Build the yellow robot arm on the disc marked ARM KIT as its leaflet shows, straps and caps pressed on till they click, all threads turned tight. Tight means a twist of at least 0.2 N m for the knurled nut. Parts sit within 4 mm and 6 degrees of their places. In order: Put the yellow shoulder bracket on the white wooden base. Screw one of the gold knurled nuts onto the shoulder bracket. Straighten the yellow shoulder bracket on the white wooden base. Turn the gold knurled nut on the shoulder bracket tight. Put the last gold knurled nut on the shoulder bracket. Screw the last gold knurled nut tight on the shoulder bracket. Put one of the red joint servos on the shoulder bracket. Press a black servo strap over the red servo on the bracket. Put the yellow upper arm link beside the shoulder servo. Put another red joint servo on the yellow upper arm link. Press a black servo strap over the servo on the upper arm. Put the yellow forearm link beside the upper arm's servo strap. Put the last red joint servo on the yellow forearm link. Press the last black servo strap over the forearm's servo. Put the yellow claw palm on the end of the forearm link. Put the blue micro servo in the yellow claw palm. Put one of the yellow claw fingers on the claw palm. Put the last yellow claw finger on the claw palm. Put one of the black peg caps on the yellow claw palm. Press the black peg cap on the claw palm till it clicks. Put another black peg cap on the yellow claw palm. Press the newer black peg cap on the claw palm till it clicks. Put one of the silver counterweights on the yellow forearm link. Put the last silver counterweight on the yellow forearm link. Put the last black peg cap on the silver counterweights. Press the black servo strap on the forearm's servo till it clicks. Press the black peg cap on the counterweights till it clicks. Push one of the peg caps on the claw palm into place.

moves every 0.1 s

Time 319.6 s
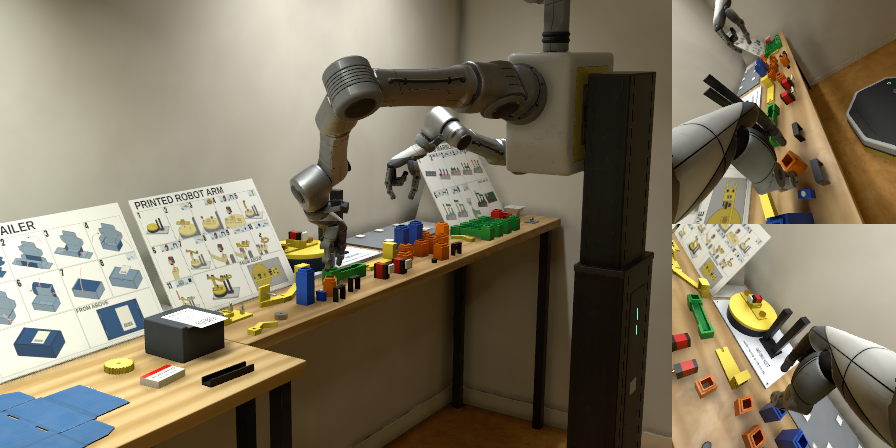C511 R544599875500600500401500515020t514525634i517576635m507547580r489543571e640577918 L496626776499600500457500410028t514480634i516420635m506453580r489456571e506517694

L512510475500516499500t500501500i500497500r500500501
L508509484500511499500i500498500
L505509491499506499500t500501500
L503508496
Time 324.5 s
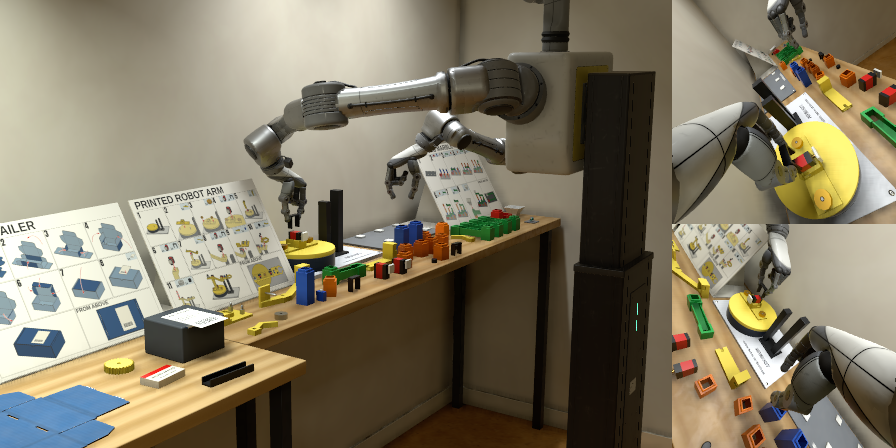C511 R544599875500600500401500515020t514525634i517576635m507547580r489543571e640576919 L468610846500600500441500419017t515472634i516427635m507452568r489454560e492529757

L501502499t502479494
L502501499t502479494
Lt502479494
Lt502479494
Lt502479494
Lt502479494
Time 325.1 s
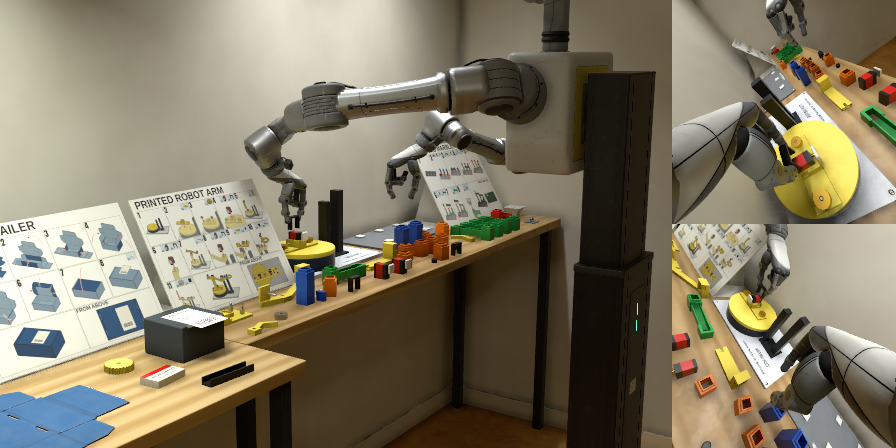C511 R544599875500600500401500515020t514525634i517576635m507547580r489543571e640576919 L468610846500600500441500419017t515472634i516427635m507452568r489454560e492530757

L501500500t502479494
L501500501500500501500t502479494
L501501501t502479494
L501502500t502479494
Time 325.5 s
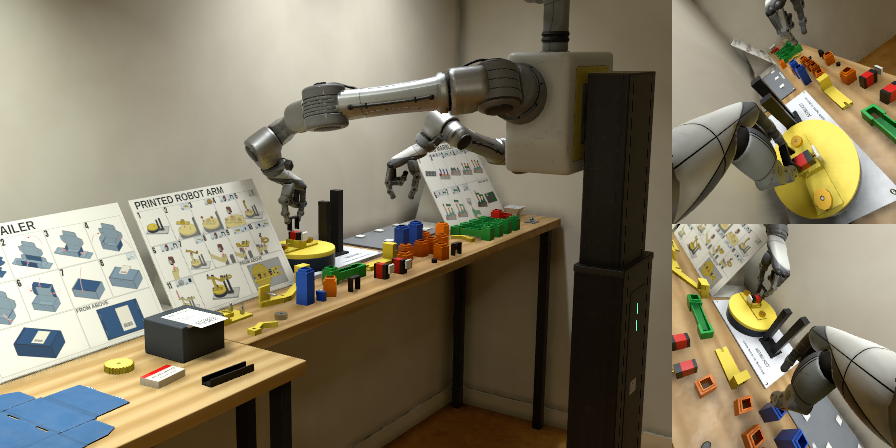C511 R544599875500600500401500515020t514525634i517576635m507547580r489543571e640576919 L468611847499600500441499419017t515472634i516427635m507452568r489454560e492530758

L501504499t502479494
L501504499t502479494
L501504499t502479494
L501504500t502479494
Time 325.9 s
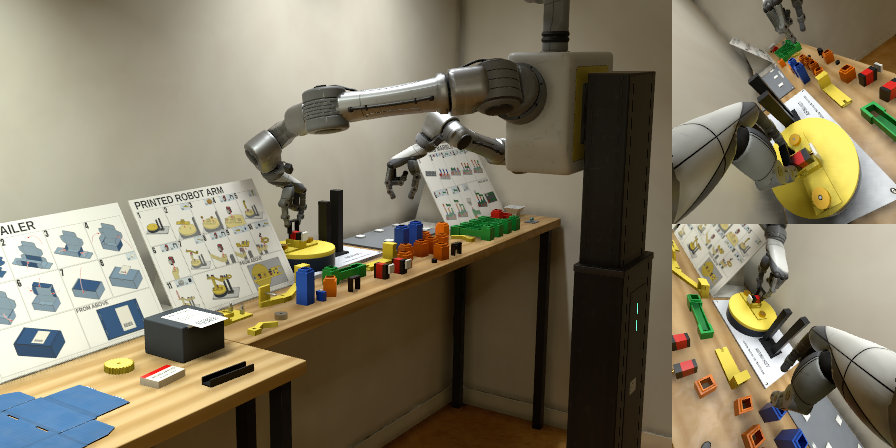C511 R544599875500600500401500515020t514525634i517576635m507547580r489543571e640576919 L468613847499600500441499419017t515472634i516427635m507452568r489454560e492532758

L501504500t502479494
L501504499t502479494
L501504499t502479494
L502504500t502479494
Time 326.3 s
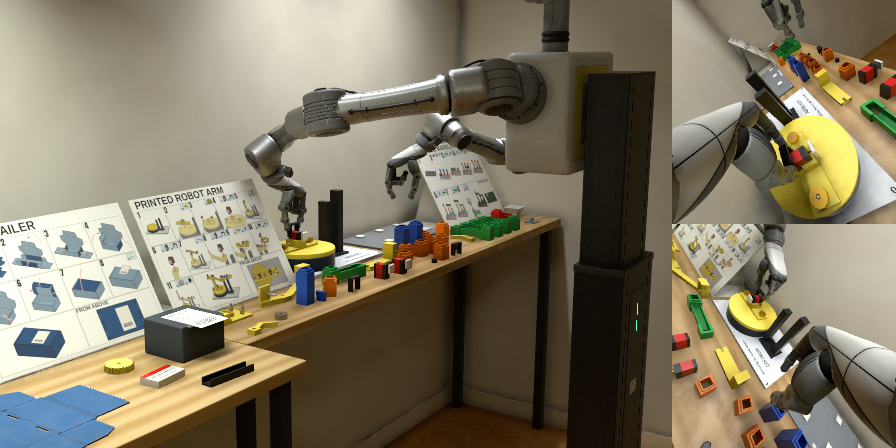C511 R544599875500600500401500515020t514525634i517576635m507547580r489543571e640576919 L468616847499600500441499419017t515472634i516427635m507452568r489454560e493533759

L502504500t502479494
L501504499t502479494
L501504499t502479494
L501504499t502479494
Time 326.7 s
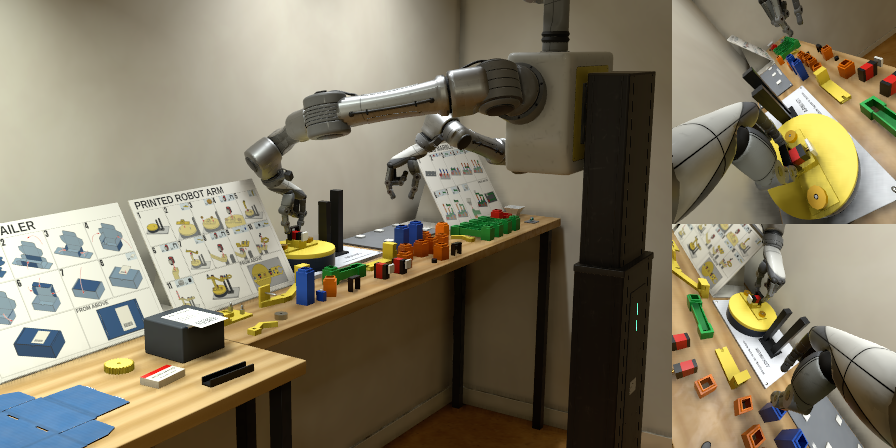C511 R544599875500600500401500515020t514525634i517576635m507547580r489543571e640576919 L468618847499600500441499419017t515472634i516427635m507452568r489454560e493535759

L501504499t502479494
L501503500t502479494
L501503500t502479494
L502504499t502479494e501502507
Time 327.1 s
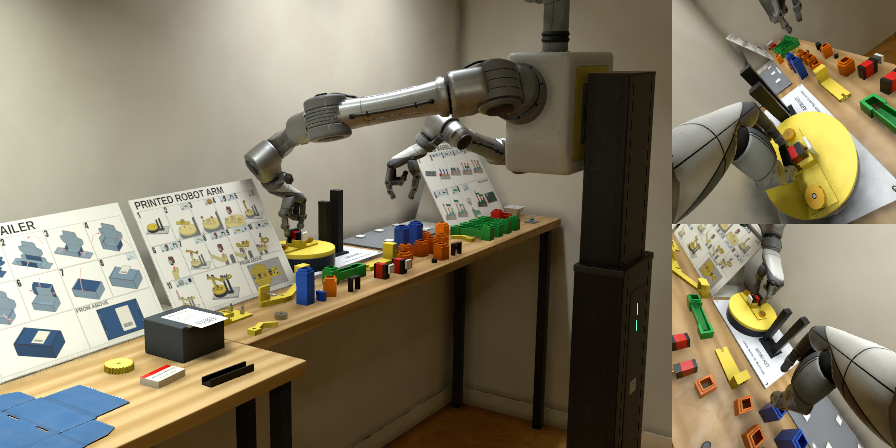C511 R544599875500600500401500515020t514525634i517576635m507547580r489543571e640576919 L468620847499600500441499419017t515472634i516427635m507452568r489454560e493536760

L502504499t502479494
L501506499t502479494
L501508499t502479494
L502510499t502480494
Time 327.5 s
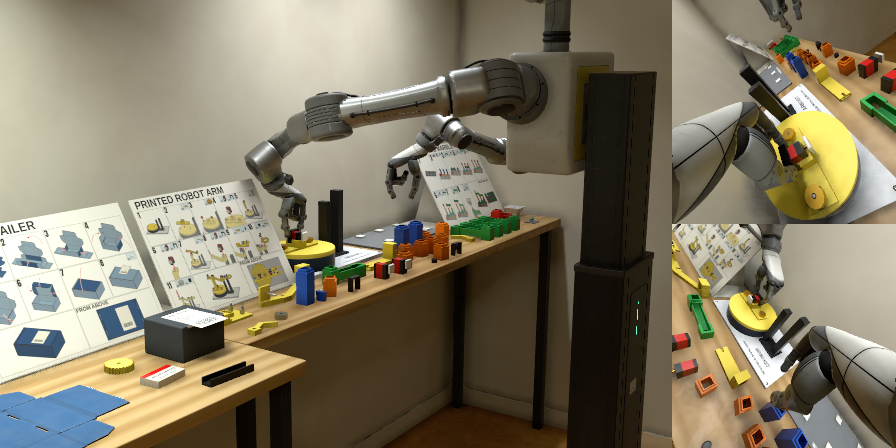C511 R545599875500600500401500515020t514525634i517576635m507547580r489543571e640576919 L468620847499600500441499419017t515472634i516427635m507452568r489454560e494536761

L500500500500500500500t502480494
L500499499t502480495
Lt502480495
L501500499t502480495
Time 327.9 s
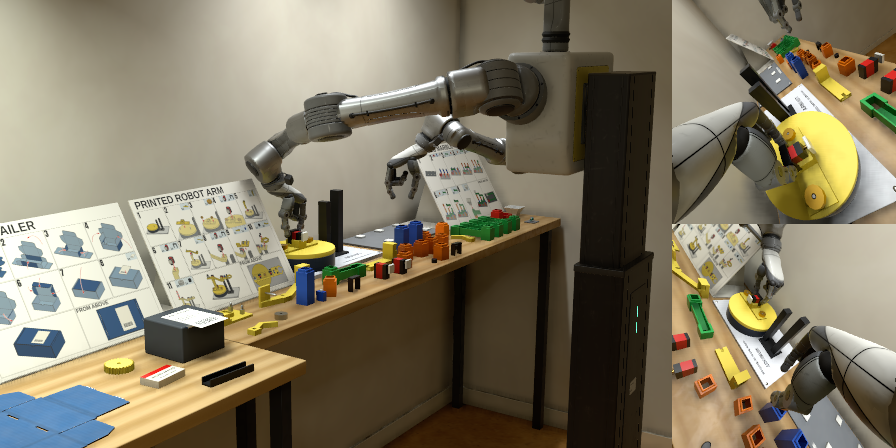C511 R544599875500600500401500515020t514525634i517576635m507547580r489543571e640576919 L468620847499600500441500419017t515473634i516427635m507452568r489454560e493536760

Lt502480495
Lt502480495
Lt502480495
Rt500499500i500502500m500500501 Lt502480495
Rt498491501i501512502m499500513 Lt502479495
Rt496478502i503521502m498516538 Lt502480495
Rt495470500i506528500m498549550 Lt502480495
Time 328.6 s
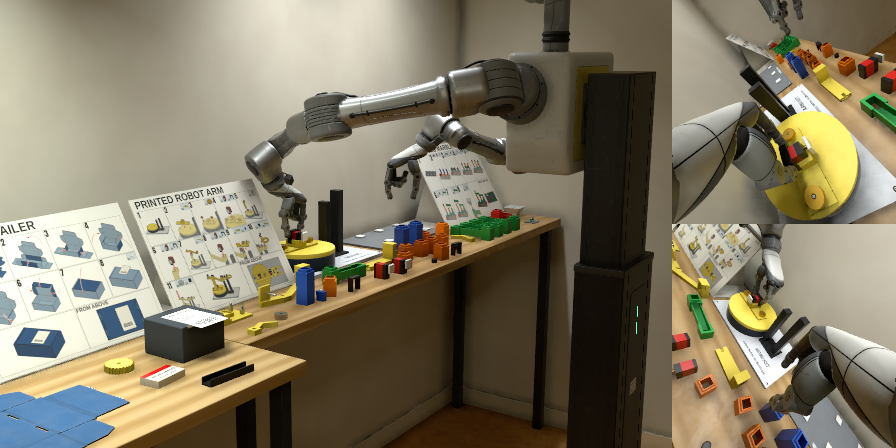C511 R544599875500600500401500515038t512515636i518589638m506548599r489543571e640576919 L468620847499600500441500419017t515473634i516427635m507452568r489454560e493536760

Rt496475497i504522498m499561537 Lt502480494
Rt498486497i506513497m502541513 Lt502480494
Rm502521501 Lt502480495
Lt502480495
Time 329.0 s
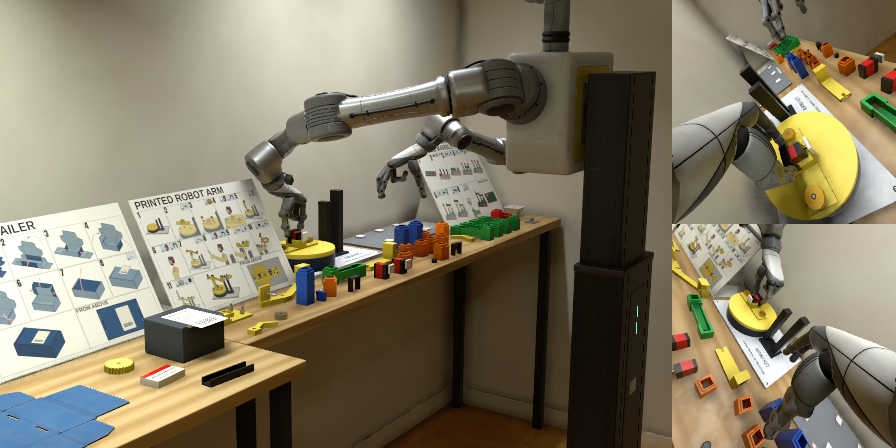C511 R544599875500600500401500515103t509490633i525611635m506608636r489543571e640576919 L468620847499600500441500419017t515473634i516427635m507452568r489454560e493536760

L501499499t502480495
Lt502480495
Lt502480495
Lt502480494
Lt502480494
L501499499t502480495
Lt502480495i503521494
Lt502480495
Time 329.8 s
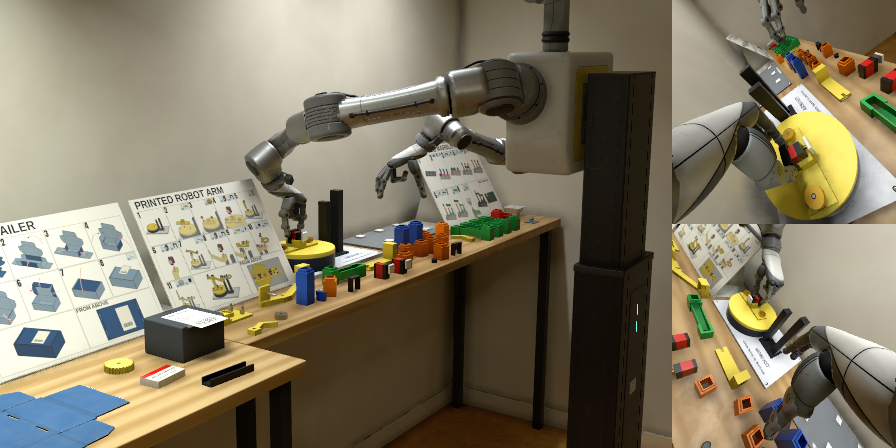C511 R544599875500600500401500515104t509490633i526612635m506612636r489543571e640576919 L468620847499600500441500419018t515473634i516426635m507452568r489454560e493536760

Lt502480495
Lt501487497i502514497
L501500499t500497499i500503499
Lt500501500i500499500
hold
Lt500501500
Lt500501500i500499500
Lt499504500i500497500
Li500496500
Lm500500501r500500501
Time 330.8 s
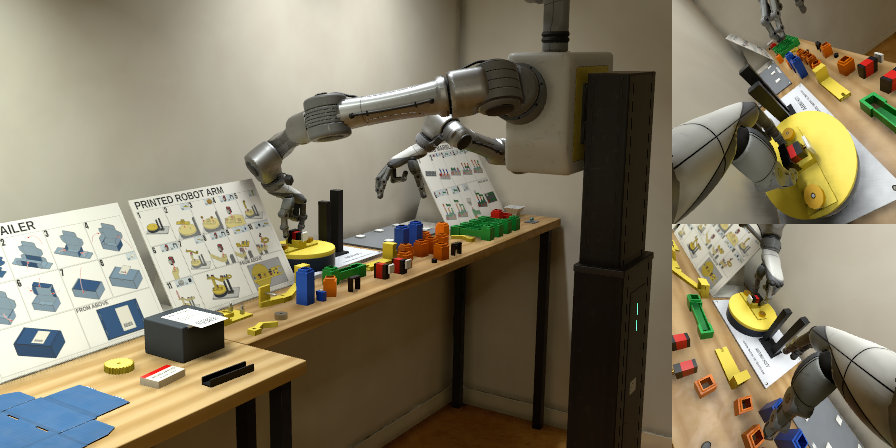C511 R544599875500600500401500515104t509490633i526612635m506612636r489543571e640576919 L468620847499600500441499419024t514477634i516422635m507452568r489454560e493536760

Lm500501506r500502505
R501500499500499500500t501504501i500495501m501498500 L502496500r500503507
R499502497500494500500t501508501i500491501m501494500 L502488500m500500507r500502507
R497504495500489500500t502510501i500489501m500491500 L501480496500498500500m500500506r500501505
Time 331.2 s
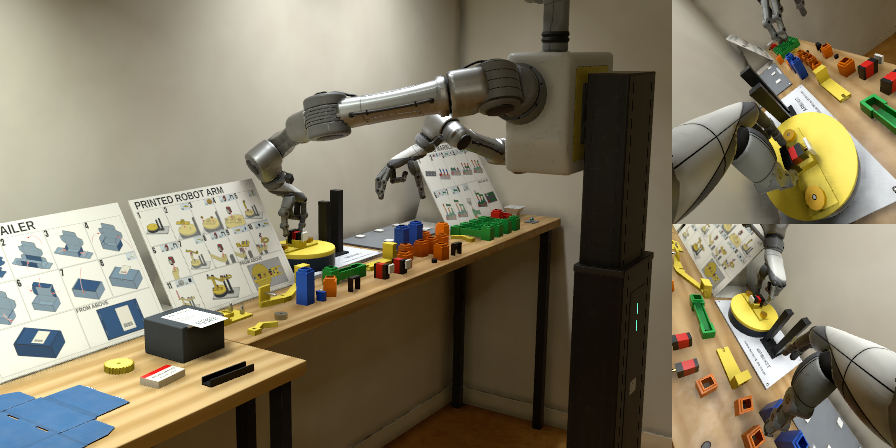C511 R544600875500600500401500511097t509494634i526606636m507610636r489543571e640576919 L468618847499600500441499419025t514478634i516421635m507453574r489457568e493535759

R496506493500483500500t502510500i500490500m500490500 L502472485500493500500i500499500m500500505r500500503
R494508490500476500500t502509500i500490500m500490500 L504471470500486500500m500500503r500500502
R492510487500470501500t501509500i500490500m500490500 L506477452500477500500m500500502e498463439
R490512486499467501500t502509500i500490500m500490500 L507485439500470500500e504460433
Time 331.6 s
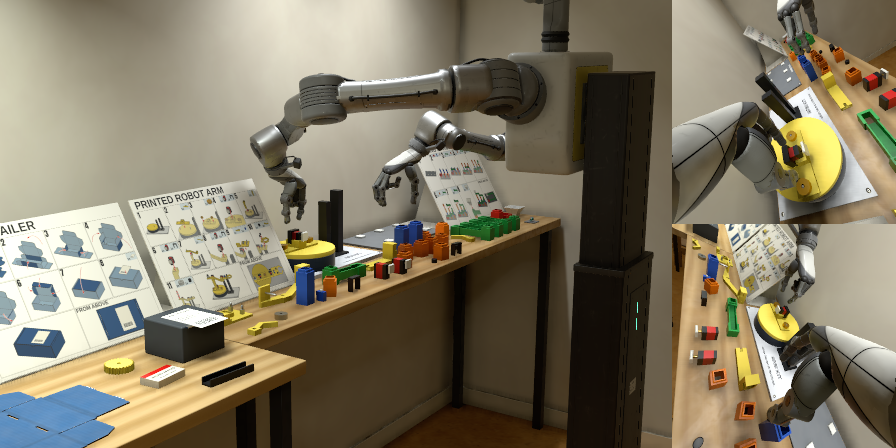C511 R541604871500600501403500477071t511507634i526593636m507596636r489543571e639571922 L469608835498600499460499409026t514478634i516420635m507453580r489457571e491522740

R490513486499466500500t502510500i500490500m500489500 L508489433500468499500e512458433
R490512487499466500500t502509500i500496500m500489500 L509491434501468499500e517462440
R490511488499467500500t500503500i500496500m500495500 L509491439501470499500e521476442
R490512488499468500500t500503500m500496500 L510491444501472499500e525497440
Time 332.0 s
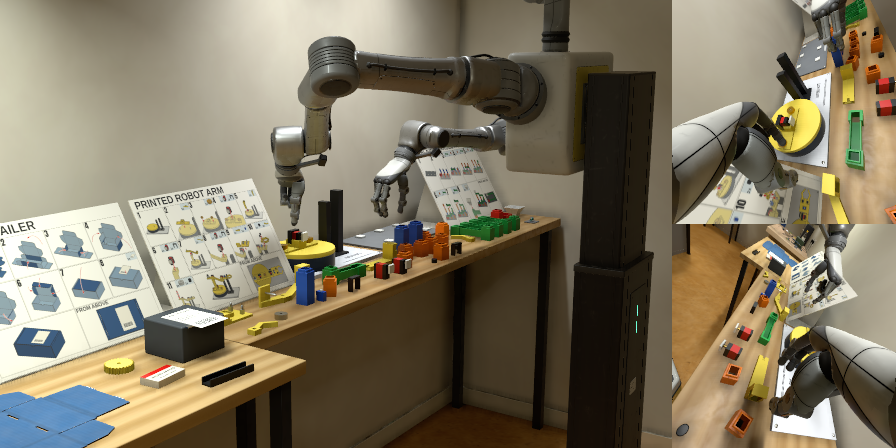C511 R536610865501600501426501432050t513517634i526584636m507584636r489543571e630562925 L472603807499600499506500400026t514478634i516420635m507453580r489457571e498506712

R490512487499468501500t500501500 L509493450500475499500e526507446
R490512487499467501500t500507499i499495499m500495499r500500499 L507495456500478499500e524506457
R491512487500466500500t500502500i500499500m500499500r500500501 L504496465500482500500e520502468
R490512487500465500500i500501500m500501500r500500501 L503496474500487500500
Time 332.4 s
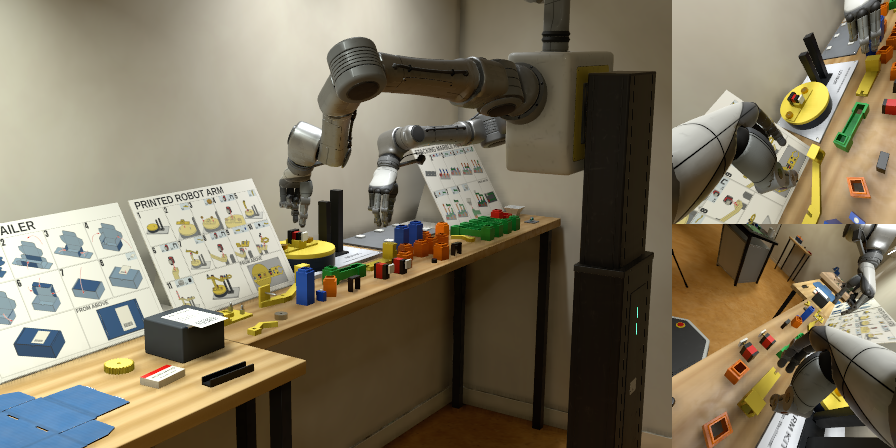C511 R531616860500600501468500405042t514521634i525580635m507580635r489543571e616557921 L474600788500600500538500407026t514478634i516420635m507453580r489457571e509507691

R490513487500465499500 L503498482500491500500
R490513487500466499500 L502498488500493500500
R490513486500466500500 L501498492500495500500
R490512486500465500500 L502498495
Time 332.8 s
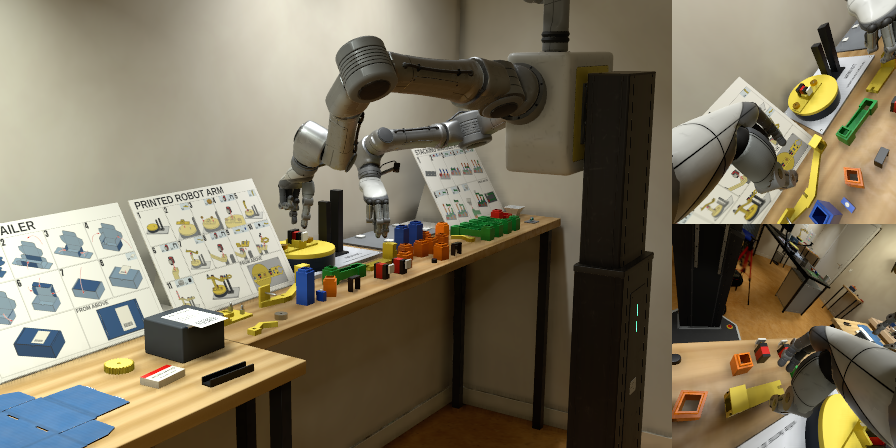C511 R526622854500600500519500402045t514520634i526582636m507582635r489543572e598557909 L475600782500600500548500412026t514478634i516420635m507453580r489457571e513507686

R491512487501466500500 L502499497500499500500
R492512488501469500500 L502499498500499500500
R493510490501473500500 L502499499
R495509492501477501500
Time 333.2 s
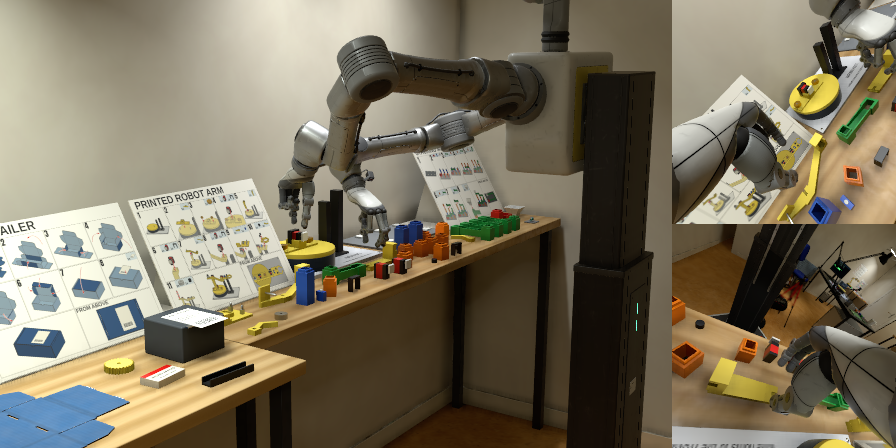C511 R522628848501600499562499421045t514520634i526582636m507582635r489543572e583557893 L475600780500600500549500413026t514478634i516420635m507453580r489457571e514507685

R496507494501482501500
R497506496501487500500
R499506497501492500500
R500507498501496501500
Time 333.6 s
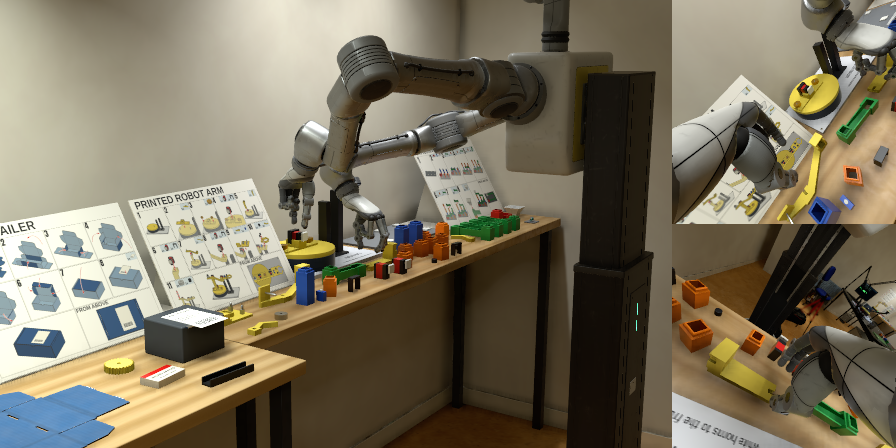C511 R520631846501600500577499436045t514520634i526582636m507582635r489543572e577557884 L475600781500600500549500413026t514478634i516420635m507453580r489457571e514507685

R501506499501498501500
R502504500
R502502501
R501501501
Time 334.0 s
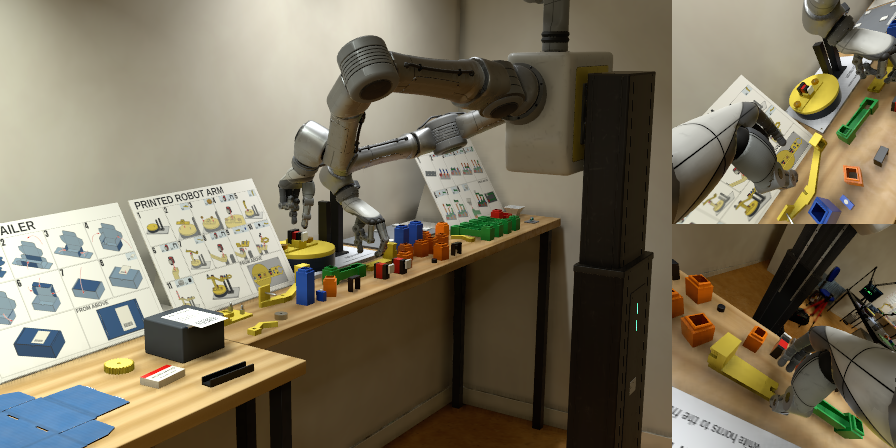C511 R520633846500600500578500437045t514520634i526582636m507582635r489543572e577558883 L475600781500600500549500413026t514478634i516420635m507453580r489457571e514507685

R501500500
hold
hold
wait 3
R503499501
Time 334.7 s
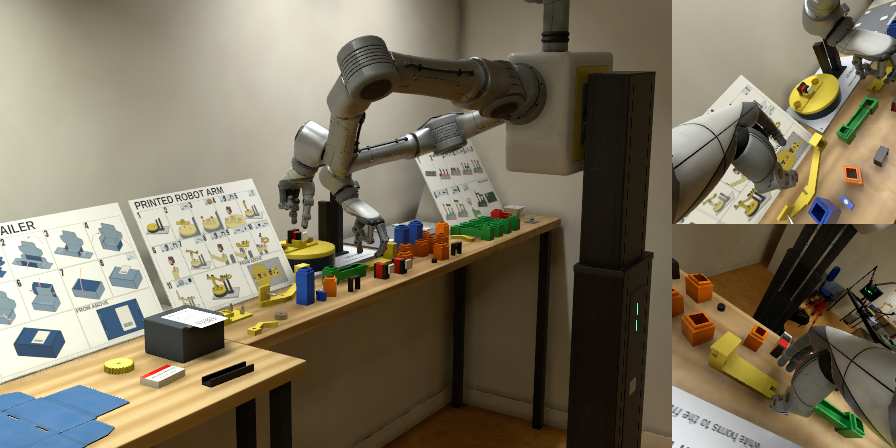C511 R520634846500600500578500437045t514520634i526582636m507582635r489543572e577558882 L475600781500600500549500413026t514478634i516420635m507453580r489457571e514507685

hold
hold
hold
R502506501
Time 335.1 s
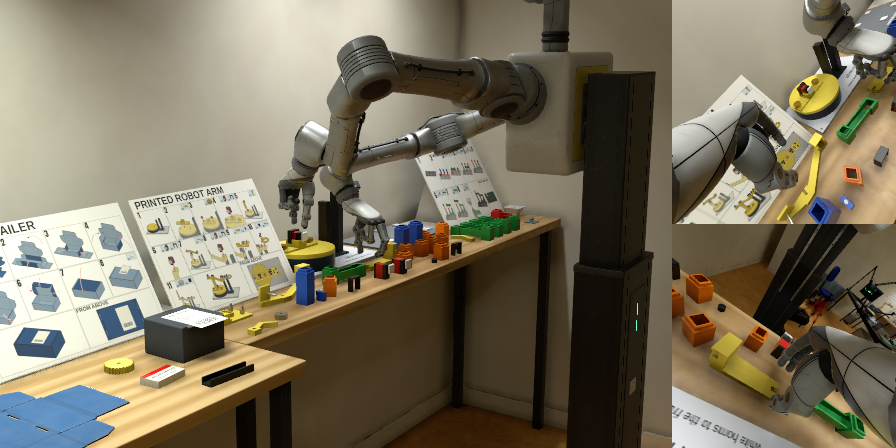C511 R520634846500600500578500437045t514520634i526582636m507582635r489543572e577558883 L475600781500600500549500413026t514478634i516420635m507453580r489457571e514507685

R502513502
R502515501
R502514500
R502512500
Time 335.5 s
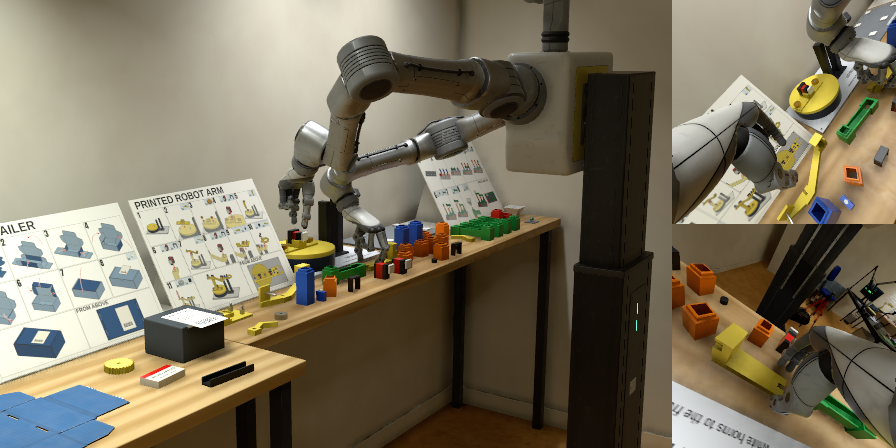C511 R520640847500600500578500437045t514520634i526582636m507582635r489543572e577561879 L475600781500600500549500413026t514478634i516420635m507453580r489457571e514507685

R502508500
R502505500
R502503500t500502500i500498500m500498500
Rt501505500i500495500m500495500
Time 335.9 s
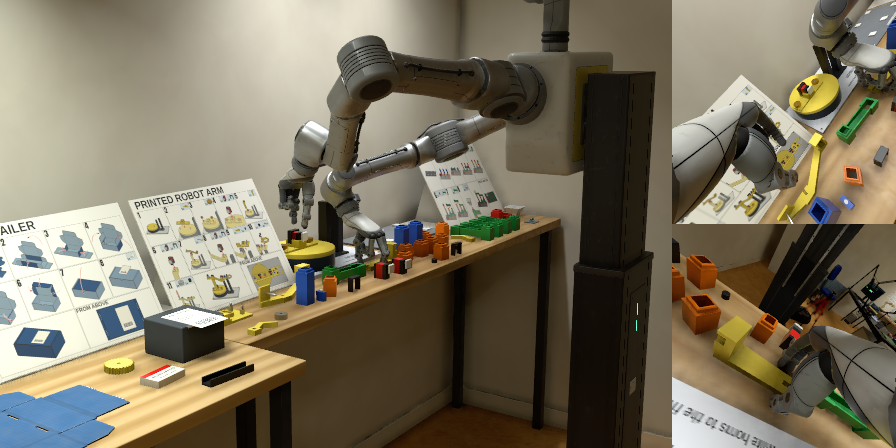C511 R521643847500600500578500437045t514521634i526581636m507581635r489543572e577562878 L475600781500600500549500413026t514478634i516420635m507453580r489457571e514507685

R501500500499500500500t501505500i500495500m500495500
Rt501505500i500494500m500495500
R502499500t501504500i500494500m500495500
Rt501504500i500494500m500495500
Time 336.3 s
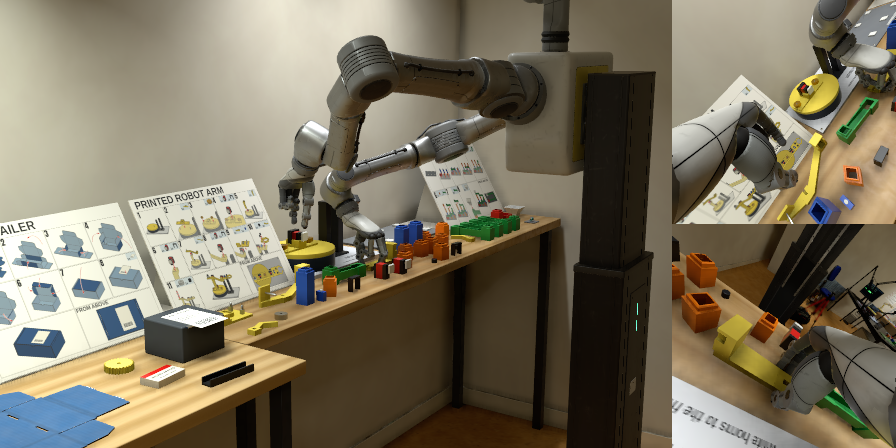C511 R520643847500600499578500437032t515526634i526574636m507575635r489543572e577563877 L475600781500600500549500413026t514478634i516420635m507453580r489457571e514507685

Rt501504500i500494500m500495500
Rt500500499i500499500m500498500
Rt501513497i499494498m500495498r500500498
Rt503525492i498488496m499490495r500500497
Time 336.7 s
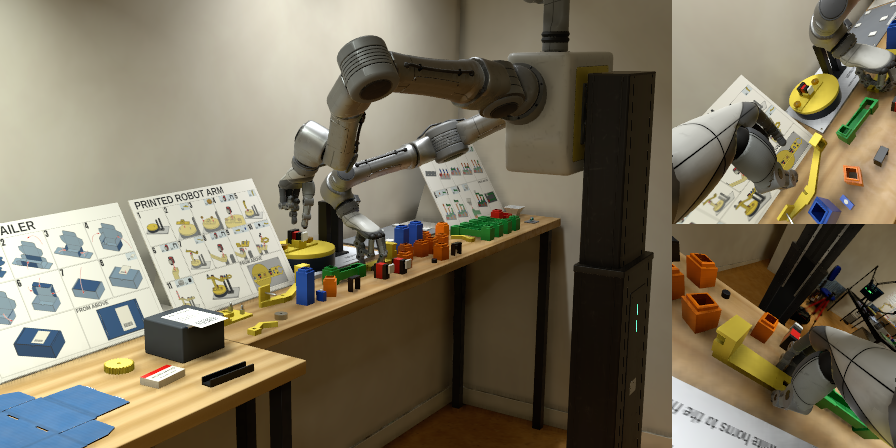C511 R520644847500600499578500437028t515527634i526571636m507571635r489543571e577563877 L475600781500600500549500413026t514478634i516420635m507453580r489457571e514507685

Rt504534488i498484494m499486493r500500497
Rt503533488i498484495m499486494r500500497
R502499500t503532489r500500497 Lt499503501i501496501m500500505
Rt503532489r500500497 Lt498513502i502486502m499496522
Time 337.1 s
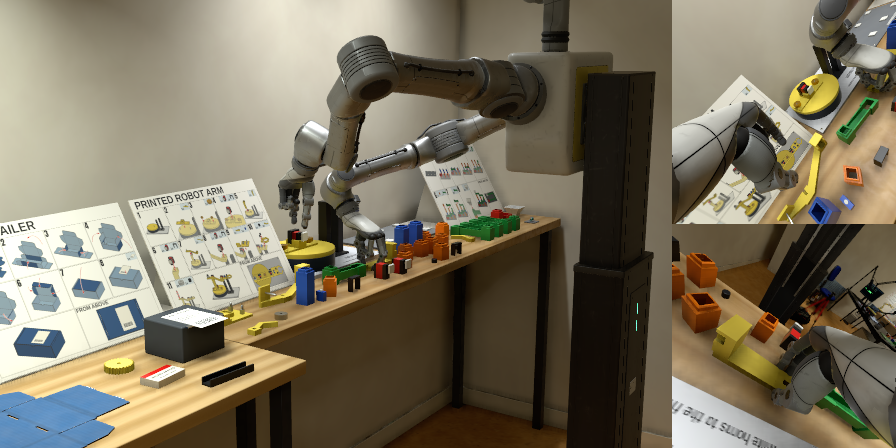C511 R520644847500600499578500437026t515529634i526571635m507571635r489544566e577563877 L475600781500600500549500413030t513481635i517416636m507453584r489457571e514507685

Rt503532489r500500497 Lt496523501i505477501m497474545
Rt503532489r500501497 Lt496525498i506476498m499450545
Rt503532488r500501497 Lt497518497i507484498m501442528
Rt503532488r500501497 Li505492498m503465507
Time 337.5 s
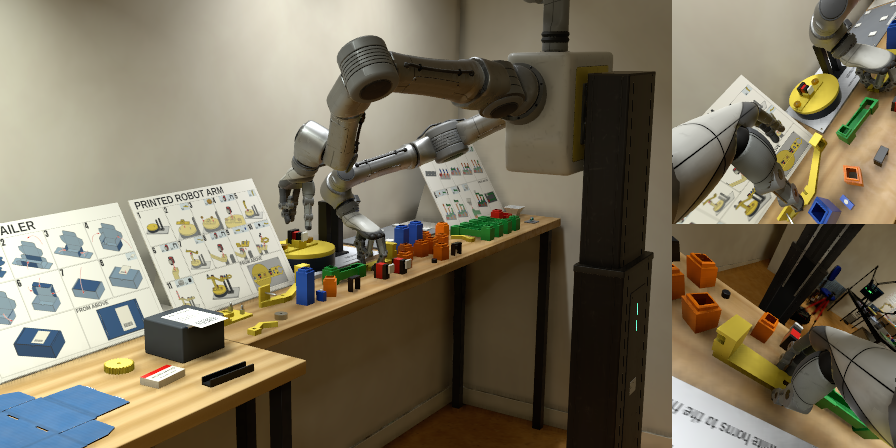C511 R520644847500600500578500437026t515529634i526571635m507571635r489544562e577563877 L475600781500600500549500413099t509508633i524389635m506397636r489457571e514507685

Rt503532488r500501498 Lm502483500
Rt503532489
Rt503531488r500502499
R502498500t503531488 Lt501496501i500504501m500503501
R502491500t503532488e497493502 Lt501493501i500508501m500507501
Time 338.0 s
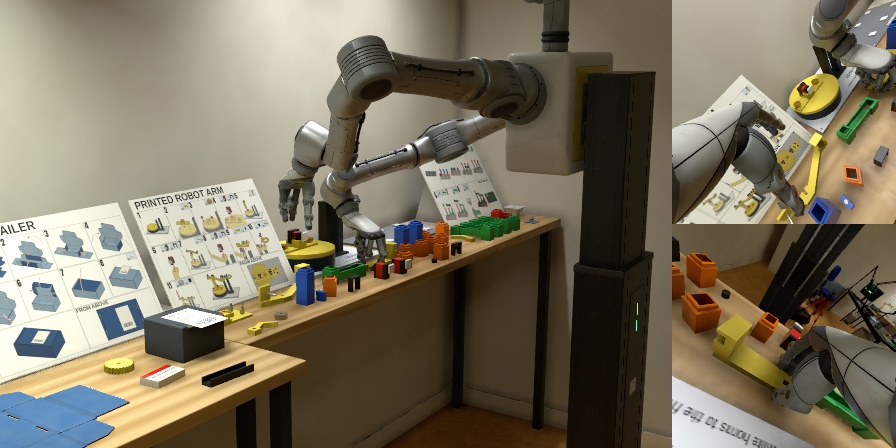C511 R521643847500600500578500437026t515529634i526571635m507571635r489547560e577563877 L475600781500600500549500413104t509509633i526389635m507389635r489457571e514507685

R501483500500501500500t502531488 Lt502490500i500510500m500510500
R496478500501508499500t502531489i497483494 Lt502490500i500510500m500511500
R491476498502516497500t502531489 L503499501t501496500i500499500m500500499
R486477497502523495500t502531489 L506498504503499503500t500493501i500504501m500504500r500500499
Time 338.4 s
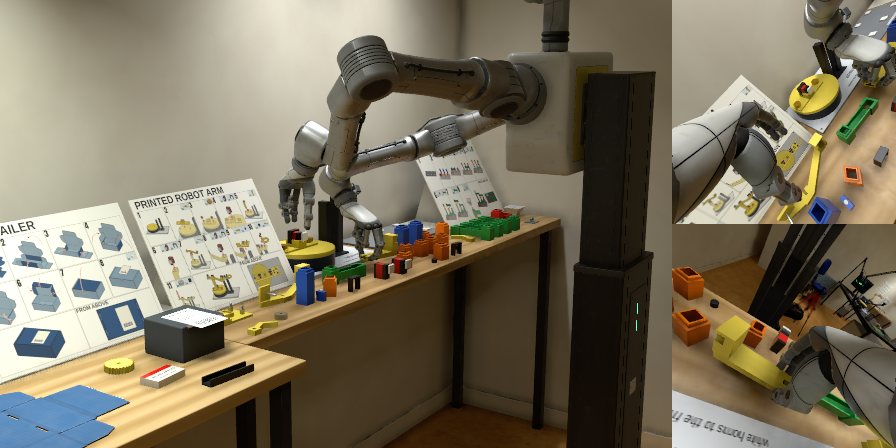C511 R518635846502600501570499428026t515529634i525571635m506571635r489547560e576558881 L475600781500600500549500413082t511498634i526399636m507400635r489457571e514507685

R482479496501528494500t502531489 L511498508507498506500t500499500i500502500m500502500r500500501
R482481495501530494500t502531489 L518498513512498509500t501497500m500505500r500500501
R483482496500529495500t502531489 L524498518515498512500i500502499m500503500
R484484497500528495500t502531489e497492501 L530499522518498515500t500497500i500501500
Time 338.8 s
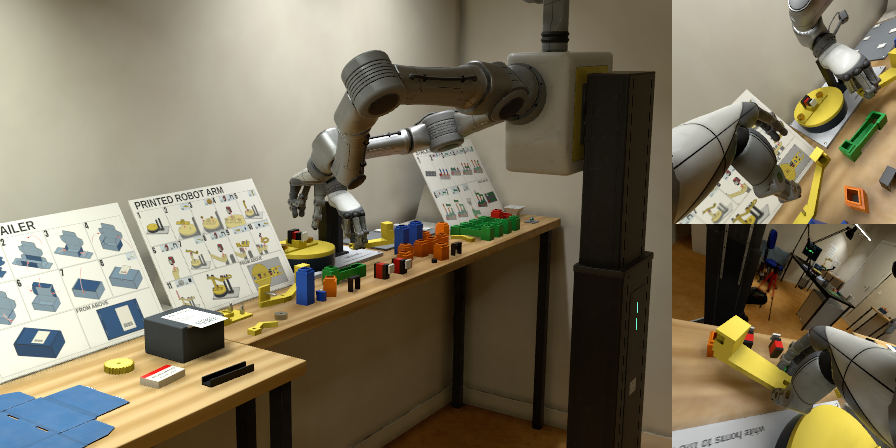C511 R510627844512599500533496406026t515529634i525571635m506571635r489547560e575555880 L481599787487598515550520416075t511494634i526402636m507403635r489457572e517516680

R484485498499527495500t502531489e498492502 L533499525521498516500t500488500i499505501m500506500r500500497
R483485498498527495500t502531489e501495504 L535500527523497518500t500499500i500501500m500501500r500500499
R482484498498529495500t502531489e503497508 L537500530524496520500t499503500m500499500
R482483497497531495500t501531489e506498512 L538499532525496521500r500500501e529593507
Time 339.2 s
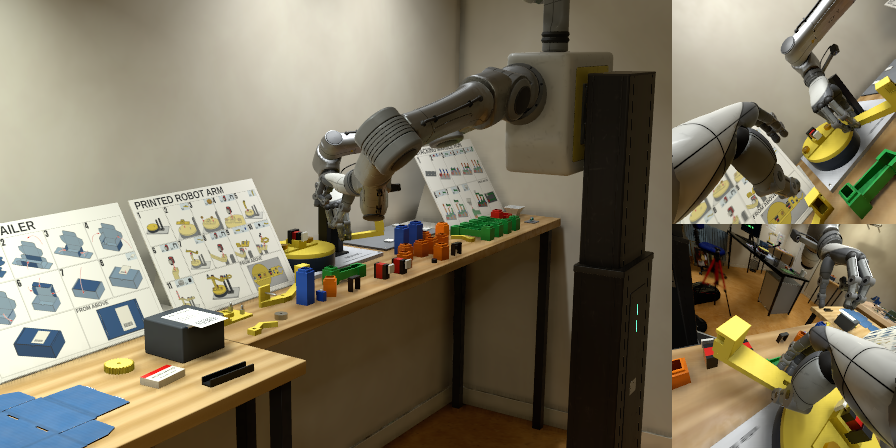C511 R502621843519598492491493401026t515529634i525571635m506571635r489547560e575553884 L494598799461582543544557430070t512491634i526405636m507406635r489457570e525545676

R482483498496531496500t501531489e508499515 L537499531524496521500r500500501e533587515
R484485498496529496500t501531489 L533500528521497519500e530573521
R486487498496526497500t501531489 L528501524518498517500e523555523
R489489498497522498500t501531489 L522501520514498513500e515539522
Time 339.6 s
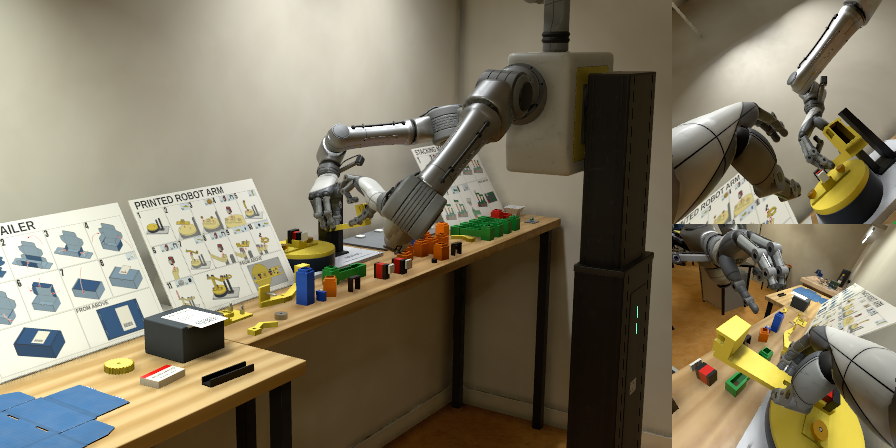C511 R494614841519596478450490414026t515529634i525571635m506571635r489547560e579552890 L507596811439551561526585455073t511493634i526404635m507405635r489457571e537576683

R492491498497517499500t501531489 L517500515510499510500
R494493499497513499500t501531489 L513500511507500507500
R496495499498509500500t501531489 L509500508505500505500
R498496500499507500500t501531489 L506500505503500503500
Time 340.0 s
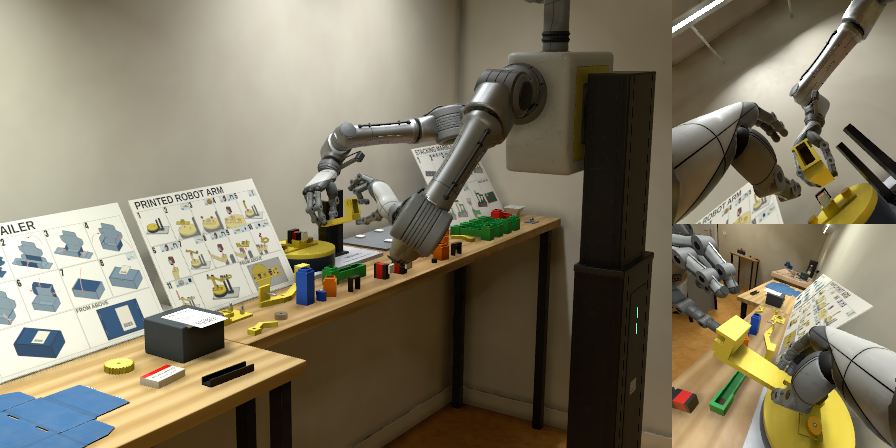C511 R491611840516594471433489426026t515529634i525571635m506571635r489547560e581552894 L512596816433536566516593466073t511493634i526404635m507405635r489457571e541585690

R499497500499505500500t500531489 L505499504502500502500
R500497500499503500500t500531489 L504499503
R500497499499503500500t500531489 L503499502501500501500
Rt500531489
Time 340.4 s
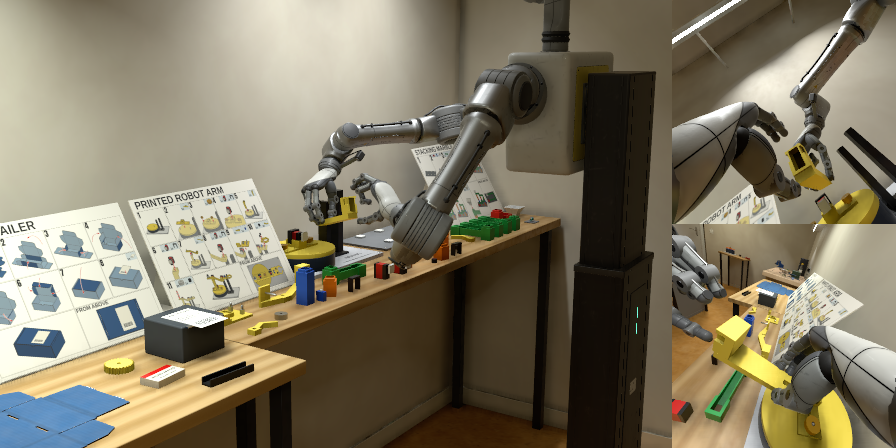C511 R489610840515594469429488431026t515529634i525571635m506571635r489547560e582552895 L513596817433532566514594469073t511493634i526404635m507405635r489457571e541587691

R501499500500501500500t500531489
Rt500531489
R502498500t500531489
Rt500531489
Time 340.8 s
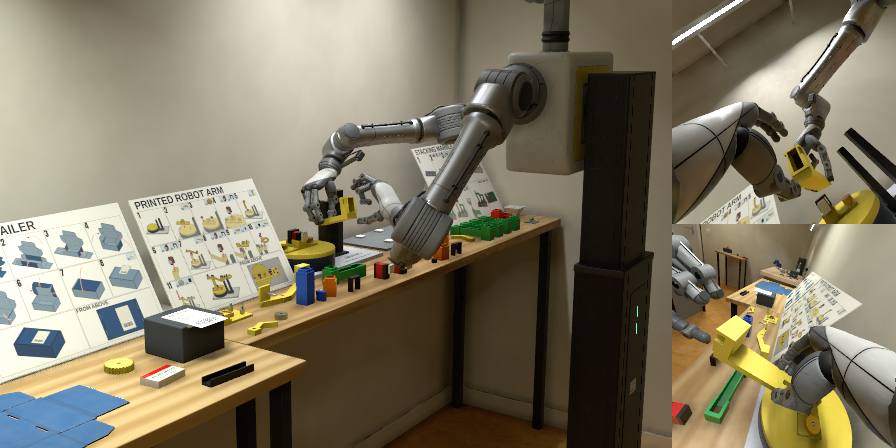C511 R489610840514594469428488432026t515529634i525571635m506571635r489547560e582552895 L513596817433532566514594469073t511493634i526404635m507405635r489457571e541587691

Rt500531489
Rt499531489
Rt499531489
Rt499531489
Rt499531489 L500501502501499501500
Rt499531489 L495505506502499501500
Rt499531489i499483495 L491506510503500501500
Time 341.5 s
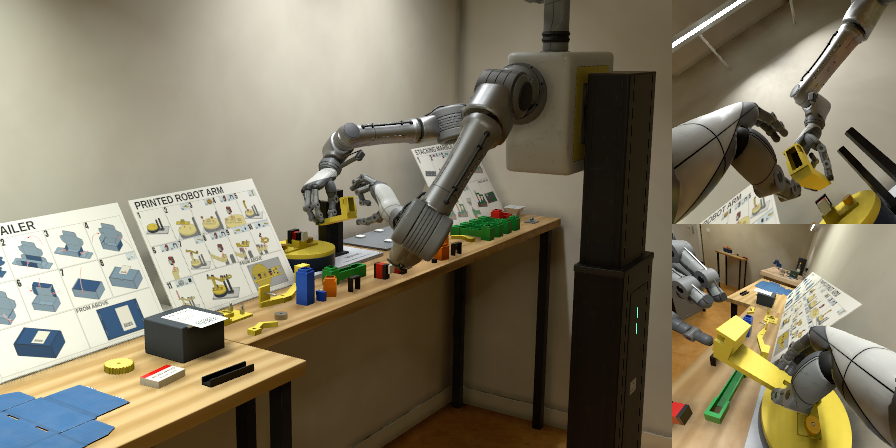C511 R489610840514594469428488432026t515529634i525571635m506571635r489547560e582552896 L512597818432531566514595470073t511493634i526404635m507405635r489457571e541588693

Rt499531489m500486495 L489506511502500501500
Rt499531489 L491505510501500501500
Rt499531489 L494503508
Rt499531488 L496501506
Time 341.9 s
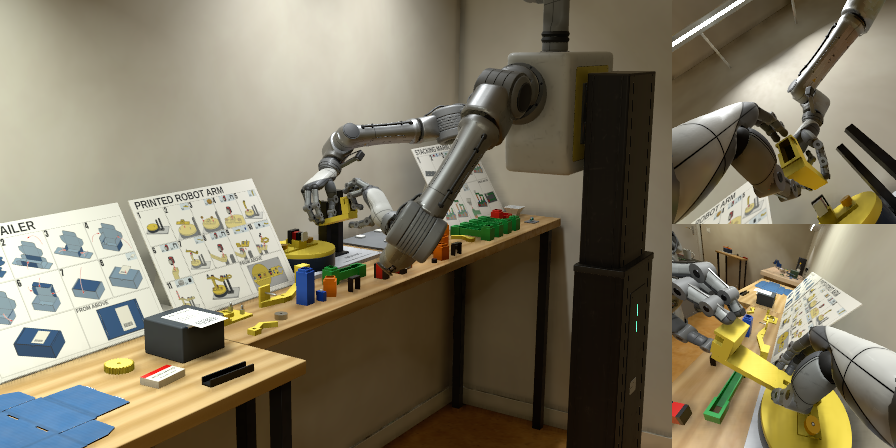C511 R489610840514594469428488431026t515529634i527571636m507571635r489547560e582552896 L507600823432528567512595473073t511493634i526404635m507405635r489457571e539590698

Rt499531488 L497500504
Rt499531488 L499500503t500499500i500503500m500503500
Rt499531489 L500500502t501497500i500505500m500505500
Rt499531489 Li500505500m500505500
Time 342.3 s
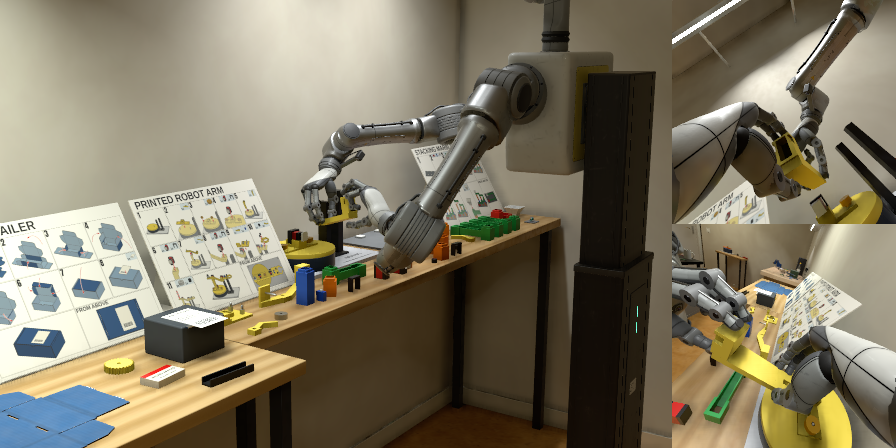C511 R489610840514594469428488432026t515529634i527571636m507572635r489547560e582552896 L506600824432528567513595472069t512492634i526407635m507407635r489457571e538590699

Rt499531489 L501499500t501497500i500505500m500505500
Rt499531489 Lt501497500i500505500m500505500
Rt499531489 Lt501497500i500505500m500505500
Rt499531489 Lt501496500i500505500m500505500
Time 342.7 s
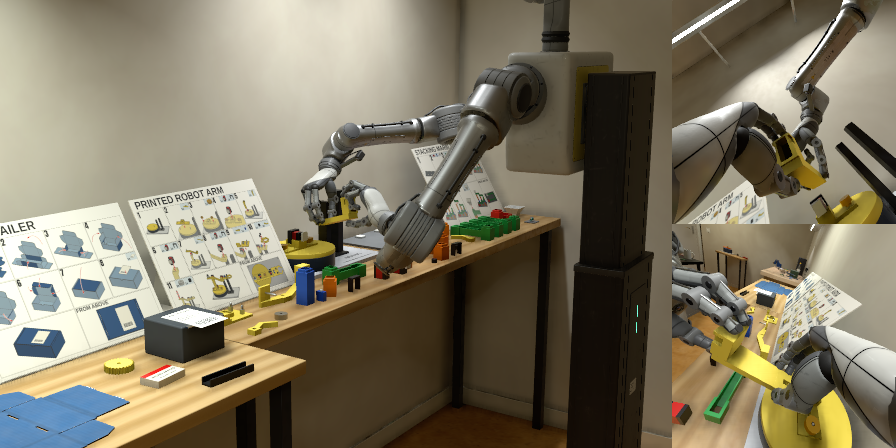C511 R489610840514594469428488432026t515529634i527571636m507571635r489547560e583552896 L506600824432529567513595472059t512488634i526413635m507414635r489457571e538590699

Rt499531489 Lt501496500i500505500m500505500
Rt499531489 Lt500501500i500501500m500501500
Rt499531489 Lt501489499i499504500m500505499r500500499
Rt499531489 Lt502476496i499510498m499510497r500500497
Rt499531489 Lt503466492i498516497m499516495
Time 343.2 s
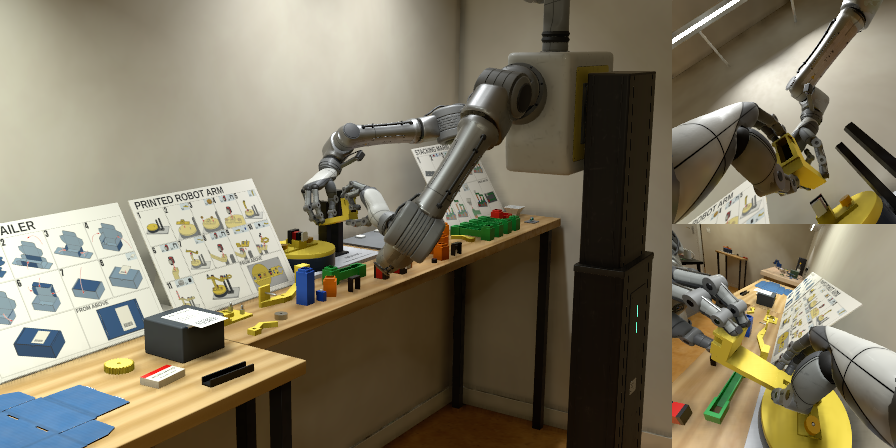C511 R489610840514594469428488431026t515529634i527571636m507571635r489547560e583552896 L506600824432528567513595472053t513485634i526416635m507416635r489457569e538590699

Rt499531489 Lt502468493r500500497
Rt499518495i498491497m499492497 Lt503466493i499519497m500518495r500500497
Rt500502500i500499500m500499500 Lt502467492r500500497
Rt500499500i500501500m500501500 Lt502466492r500500497
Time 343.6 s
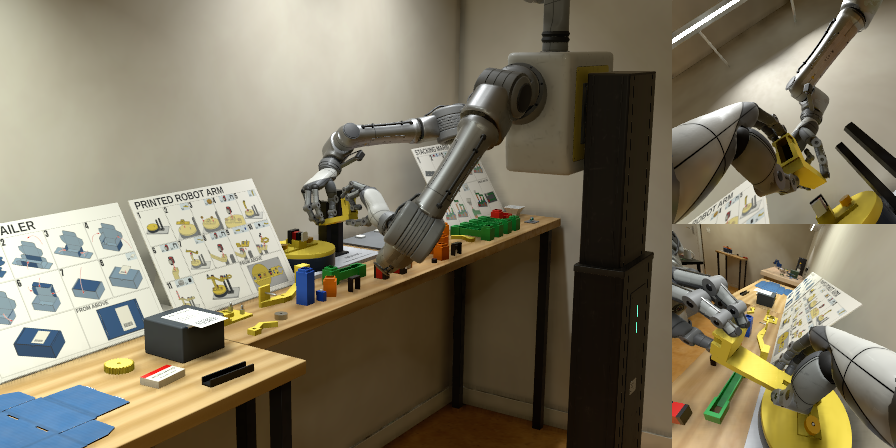C511 R489610840514594469428488431029t515527634i527572636m507572635r489547560e582552896 L506600824432529567513595472052t513485634i526417636m507417635r489457565e538590699

Lt502466492r500499497
Ri500501500m500501500 Lt502466492r500499497
Rt500500499i500501500m500501500 Lt502466492r500499497
Rt499497500i500504500m500504500 Lt503465492r500499498
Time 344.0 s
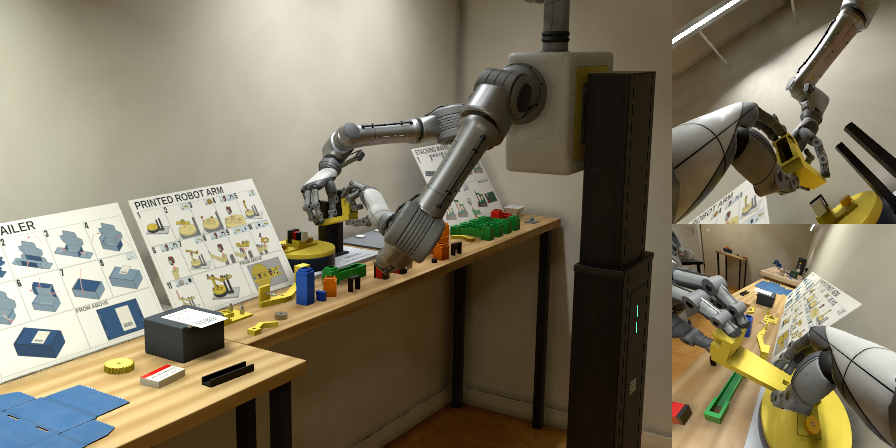C511 R489610840514594469428488432031t515526634i527574636m507574635r489547560e582552896 L506600824432528567513595472052t513485634i526417636m507417635r489455562e538590699

Rt499493500i500508500m500508500r500498505 Lt503465492r500499499
Ri499507500r500497507 Lt503465492r500498499
Rr500497507 Lt503465491
Rt500499500r500499505 Lt503465491
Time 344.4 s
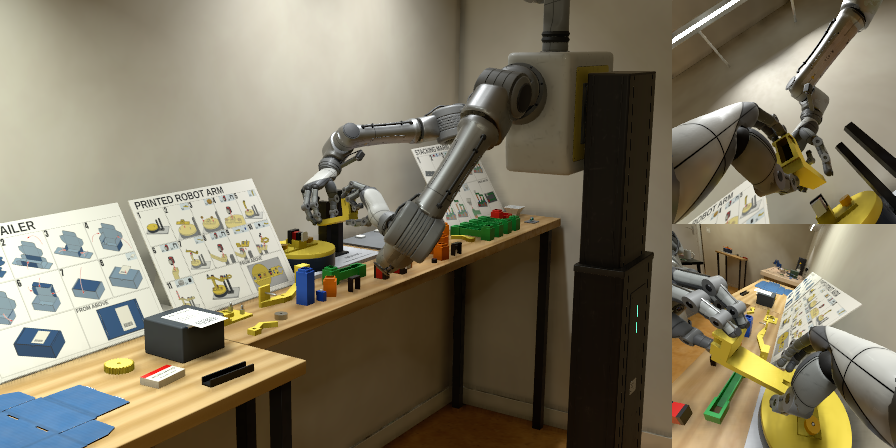C511 R489610840514594469428488432045t514520634i526581636m507582635r489543568e582552896 L506600824432529567513595472052t513485634i526417636m507417635r489453560e538590699

Rm499500500r500500504 Lt503465492
Lt503466492
Lt503466492
R501495501 Lt503466492
R500489503 Lt503465492
